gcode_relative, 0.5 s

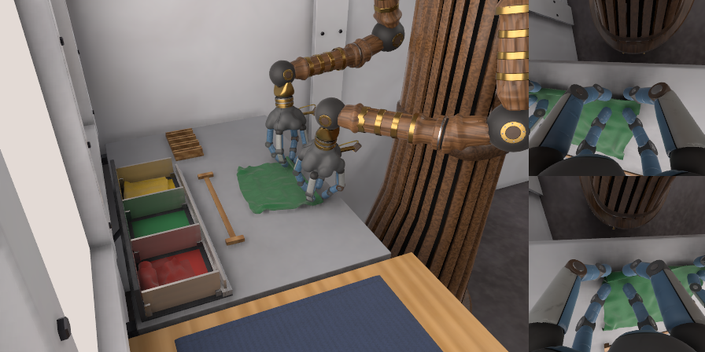R 347 -199 24, 0 21 -98, 71 69 15, 39, tips 0 -28 179, 28 0 178, 0 30 180, -29 0 178. L 345 3 24, 0 -21 -98, -71 69 -15, 38, tips 0 30 179, 26 0 178, 0 -28 178, -29 -1 178. Base. Camera 867 998 794, -29 -79 -54, -94 35 -2

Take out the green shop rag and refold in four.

T1 G91 G1 X0.4 Y-1.1 Z14.0 A0.0 B0.0 C0.0 S42.8
T1 M100 (middle) 0.2 -2.8 -0.7
T2 G91 G1 X0.4 Y2.0 Z13.0 A-0.1 B0.2 C0.0 S42.1
T2 M100 (index) -1.6 0.1 0.1
T2 M100 (ring) 1.1 0.2 -0.5
